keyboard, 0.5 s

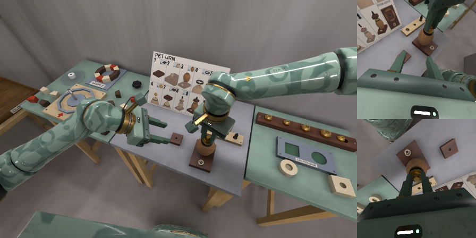R 100 455 271, 0 100 -1, -77 1 64, 23. L -47 434 277, 75 64 16, 20 0 -98, 53. Base. Head 8 52. Camera 572, 0 79 61, 100 0 0

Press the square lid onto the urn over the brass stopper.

R> f6 e14 x22
